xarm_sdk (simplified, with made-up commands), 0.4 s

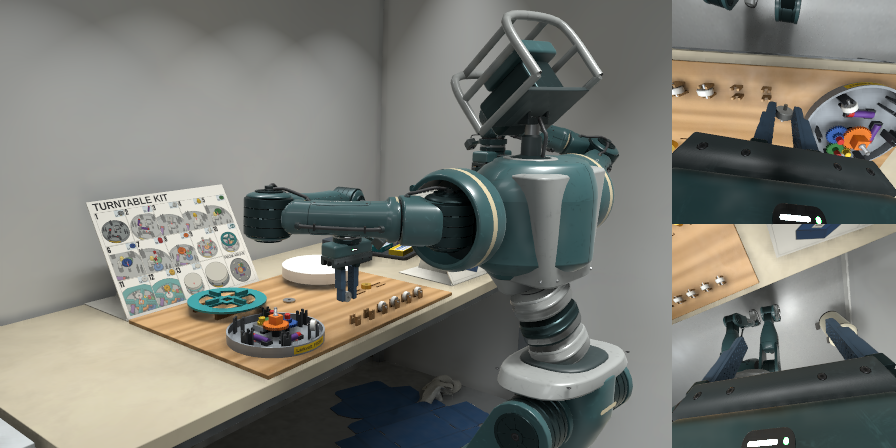R 307 -293 264, -1 0 -100, 0 -100 0, 110. L 362 166 89, 0 -1 -100, 5 100 -1, 22. Base. Camera -626 1130 531, 71 -67 -20, -68 -73 1
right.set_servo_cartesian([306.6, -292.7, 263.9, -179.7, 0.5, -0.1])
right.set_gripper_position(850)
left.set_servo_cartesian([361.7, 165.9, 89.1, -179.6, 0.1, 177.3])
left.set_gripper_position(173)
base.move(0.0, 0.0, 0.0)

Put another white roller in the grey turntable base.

right.set_servo_cartesian([306.5, -292.8, 263.4, -179.8, 0.5, -0.1])
left.set_servo_cartesian([350.0, 278.5, 92.2, -180.0, -0.3, 165.3])
left.set_gripper_position(3)
base.move(0.0, -0.1, 0.0)
